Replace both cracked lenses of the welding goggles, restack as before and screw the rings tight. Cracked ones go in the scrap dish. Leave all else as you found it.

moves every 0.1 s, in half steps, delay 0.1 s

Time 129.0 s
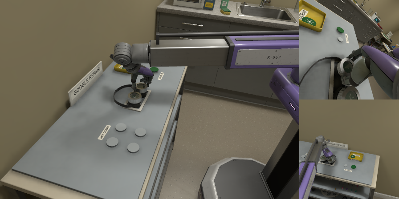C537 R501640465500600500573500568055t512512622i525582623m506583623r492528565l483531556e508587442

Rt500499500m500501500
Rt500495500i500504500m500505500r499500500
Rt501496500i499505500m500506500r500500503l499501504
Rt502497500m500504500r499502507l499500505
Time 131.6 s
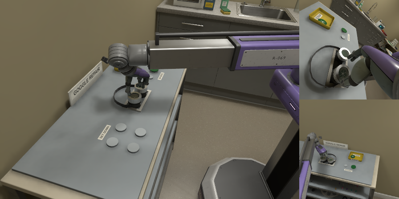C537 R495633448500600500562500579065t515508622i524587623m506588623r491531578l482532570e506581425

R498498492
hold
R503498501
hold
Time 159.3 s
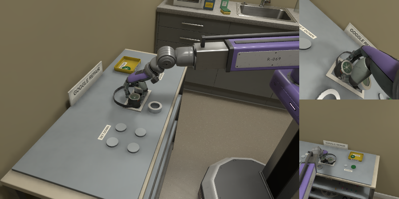C537 R494640445497600501404497528044t515518622i524577623m506576623r491530573l483530564e548587440

hold
R503498501
R503496501
R503494501
R503492501
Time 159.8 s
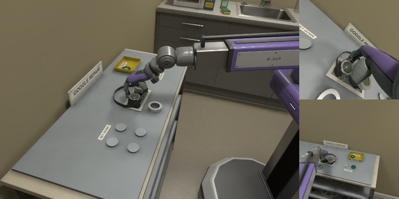C537 R494639445497600501404497528044t515518622i524577623m506576623r492529570l483530562e548587440

R503490501
R501488502
R501488502
R501492502
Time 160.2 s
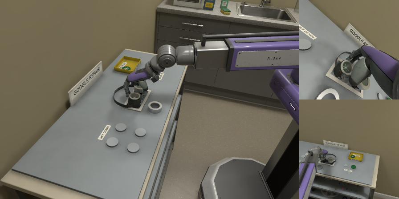C537 R494638445497600501404497528044t515518622i524577622m506576623r492529570l483530562e549586440

hold
hold
hold
R500490500499500498500
R500480496497500495500
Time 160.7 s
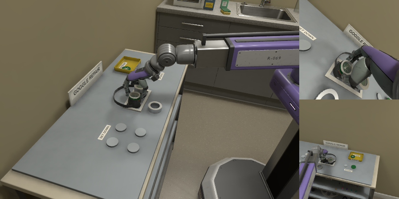C537 R494637445497600501404497528044t515518622i524577622m506576623r492529570l483530562e549585440

R496474484
R492474468
R484482443
R478494423
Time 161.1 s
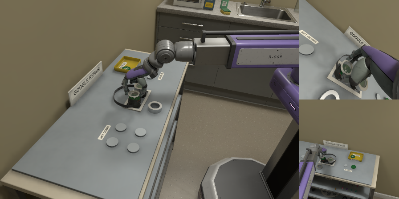C537 R493633441500600500404500528044t515518622i524577622m506576623r492529570l483530562e547582438

R472506404
R469516394
R469522394
R473528401
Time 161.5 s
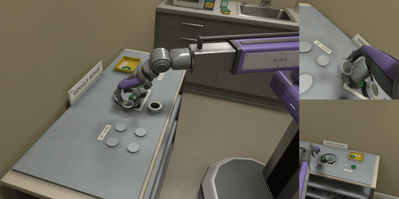C537 R488635423500600500404500529044t515518622i524577622m506576623r492529570l483530562e541582424

R479532421
R483534441
R490540469
R497544486
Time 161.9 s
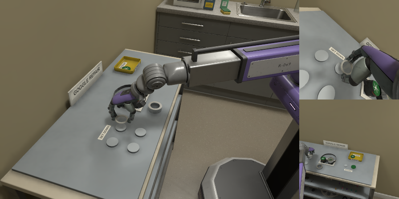C537 R483641409500600500404500529044t515518622i524577622m506576623r492529570l483530562e536587410

R502536499
R504524503
R502510504
Rt501505499i499499500m500495499l500501500
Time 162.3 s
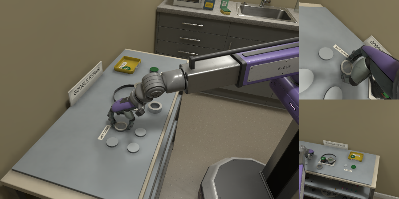C537 R483648408500600500404500529044t515518622i524577623m506576623r492529570l483530562e536594408

Rt500502500m500498500r500500499l500501500
Rt500499500i500501500m500501500r500500501l500500501
Rr500500501l500499500
Rt500499500i501501500m500501500
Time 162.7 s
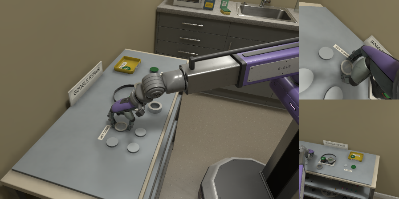C537 R483648408499600500404499528046t516516622i524578623m506577623r492529571l483531562e536594409

Rt500499500i500502500m500501500r500500499
Rt500496500i500503500m500504500
Rt500494500i500504500m500506500
hold
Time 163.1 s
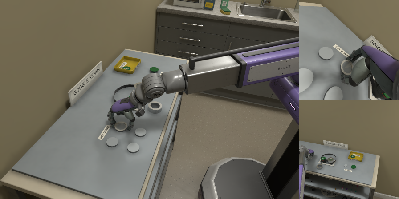C537 R483648408500600500404500529050t516515622i524580623m506579623r492529570l483530561e536594409

Rt499495500m500502500
hold
Rm500499500
hold
Rt500498500m500500499r500503508l500503510
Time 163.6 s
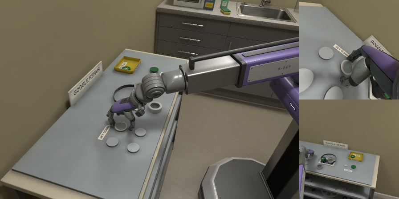C537 R483648408500600500404500529057t515510622i524582623m506583623r492529570l483530561e536594409

Rt500499500
Rt500501501m500501500r499502505l500502507
R503494501r499501501l500501502
R503486501t500502500l500500501
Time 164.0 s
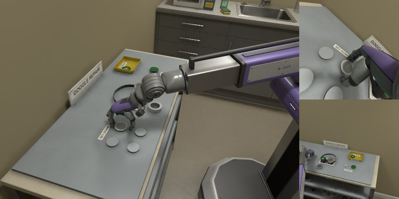C537 R483648408500600500404500529058t515510622i524582623m506583623r491531578l482532570e536594409

R503470505t500503500
R504454512t500502500
R508446528
R515450551
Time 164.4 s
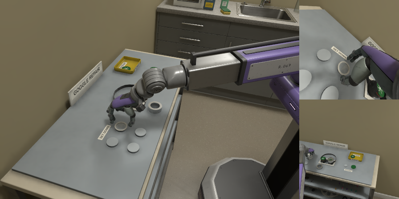C537 R484642409500600500404500528055t515512622i524582623m506583623r491532578l482532570e536590409

R522456577
R528464596
R532470608
R532478609
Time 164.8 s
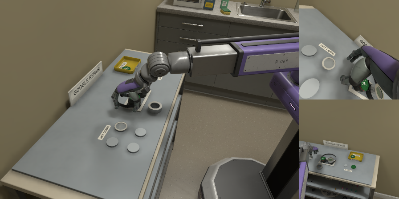C537 R487635423499600500404500528055t515512622i524582623m506583623r491532578l482532570e540583420

R529488598
R523494578
R517498559
R512498541
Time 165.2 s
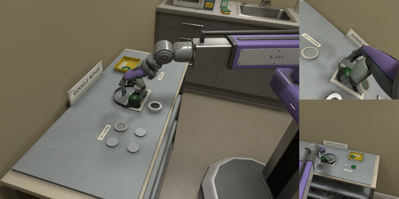C537 R492633440499600500404500528055t515512622i524582623m506583623r491532578l482532570e545581435

R509500527
R507498517
hold
R502498504
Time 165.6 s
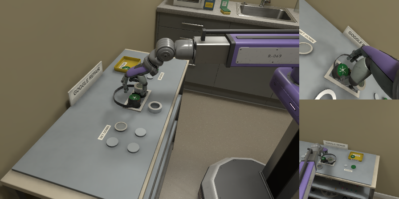C537 R494633445499600500404500528055t515512622i524582623m506583623r491532578l482532570e547581440

hold
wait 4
R503506501
R503516501
R504530500501500502500
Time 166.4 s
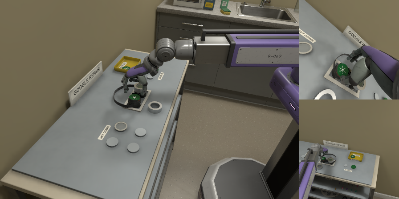C537 R494633445500600500404500528055t515512622i524582623m506583623r491532578l482532570e547581440

R504536500
R504532500
R503522501
hold
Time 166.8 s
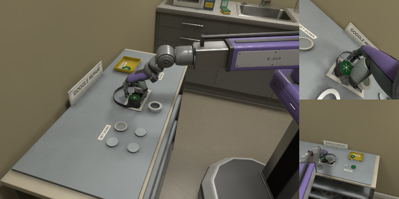C537 R494640445499600500404499529055t515512622i524582623m506583623r491532578l482532570e548587440

hold
R501498502
Rt500503500i500494501m500496500
Rt500506500i500493501m500493500
Rt500510500i500494500m500495500
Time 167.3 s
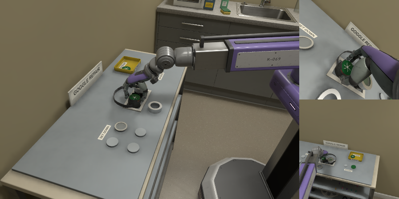C537 R494641445499600500404499529052t515513622i524580623m506582623r491532578l482532570e548588440

Ri500499500m500495500
Rt500498499i499494499m500499499
Rt500502498i499491499m500496499r500499497l501500499
Rr500499496l501499497
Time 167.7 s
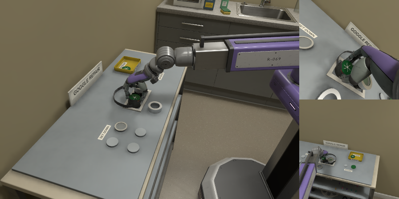C537 R494640445499600500404499529046t515516622i524576623m506578623r491532578l482532570e548588440

Rt500505499i500494500l501499496
Ri500496500m500499500r500499496l501499496
Rr500499496l501500496
Rr500499496
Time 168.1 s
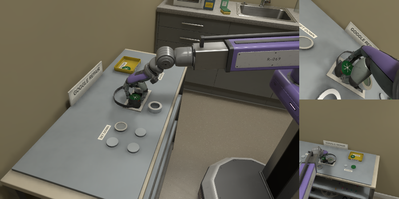C537 R494640445499600500404499529044t515516622i524574623m506576623r491531574l482531565e548588440

Rr500499496l501500497
R503498501r500499496
R503494501
R503490501t501504500r500500496
R501486502
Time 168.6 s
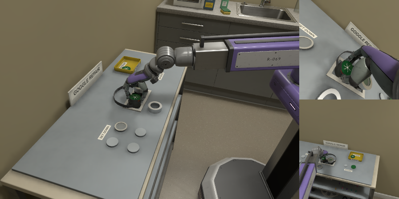C537 R494640445499600500404499529044t515516622i524575623m506576623r491529570l483531562e548587440

R501480502
R502474504499500498500
R500468513498502496500t501507499i499493499m500496499
R499466528
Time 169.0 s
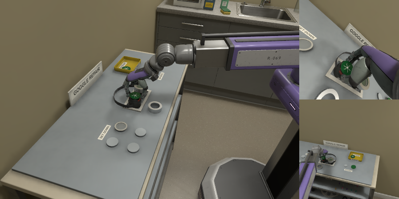C537 R494637445499600500404499528044t515516622i524574623m506576623r492530569l483531561e548585440

R494474553500504500500
R492486576500504500500t500506499
R488496603500506500500
R488498619500506500500
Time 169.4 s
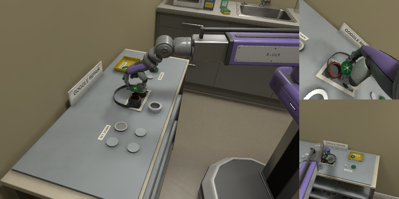C537 R493633453500600500405500531044t515515622i524573623m506575622r492530569l483531561e546581447

R486500629501506502500
R486500629501506502500
R486502629500508500500
R486504629500508500500
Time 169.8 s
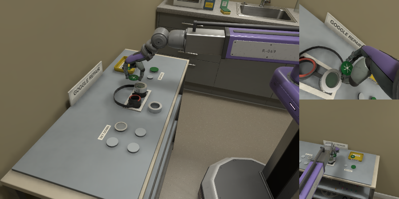C537 R490633476500600500406500534044t515515622i524573623m506575622r492530569l483531561e542581465

R487508626502508499500
R487510626503508501500
R487512626
R487512626501506502500
